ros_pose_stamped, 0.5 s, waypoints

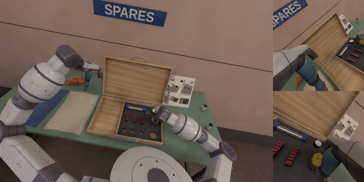R 707 -94 76, 0 0 -100, 98 -20 0, 49, tips 22 20 153, 30 91 154, 6 89 154. L 680 378 382, 1 0 -100, -94 33 -1, 119, tips 21 14 152, 30 -130 154, 6 -130 154. Base. Camera 62 102 928, 74 0 -67, 11 -98 13
right_pose: {position: {x: 0.7070, y: -0.0944, z: 0.0759}, orientation: {x: -0.774, y: -0.634, z: -0.003, w: 0.000}}
right_gripper: {position: 0.0495}
right_thumb: {thumb_x: 0.0217, thumb_y: 0.0198, thumb_z: 0.1534}
right_index: {index_x: 0.0301, index_y: 0.0905, index_z: 0.1543}
right_middle: {middle_x: 0.0061, middle_y: 0.0888, middle_z: 0.1540}
left_pose: {position: {x: 0.6804, y: 0.3776, z: 0.3815}, orientation: {x: -0.577, y: 0.817, z: -0.003, w: 0.002}}
left_gripper: {position: 0.1190}
left_thumb: {thumb_x: 0.0214, thumb_y: 0.0137, thumb_z: 0.1519}
left_index: {index_x: 0.0299, index_y: -0.1296, index_z: 0.1536}
left_middle: {middle_x: 0.0058, middle_y: -0.1301, middle_z: 0.1545}
base: {forward: 0.0000, left: 0.0000, turn_left: 0.000}

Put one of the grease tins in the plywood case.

right_pose: {position: {x: 0.7068, y: -0.0944, z: 0.0693}, orientation: {x: -0.774, y: -0.634, z: -0.003, w: 0.000}}
right_gripper: {position: 0.0351}
right_thumb: {thumb_x: 0.0227, thumb_y: 0.0438, thumb_z: 0.1493}
right_index: {index_x: 0.0299, index_y: 0.0755, index_z: 0.1513}
right_middle: {middle_x: 0.0065, middle_y: 0.0788, middle_z: 0.1511}
left_pose: {position: {x: 0.6806, y: 0.3775, z: 0.3812}, orientation: {x: -0.576, y: 0.818, z: -0.005, w: 0.003}}
left_thumb: {thumb_x: 0.0215, thumb_y: 0.0136, thumb_z: 0.1519}
base: {forward: 0.0001, left: -0.0001, turn_left: 0.000}
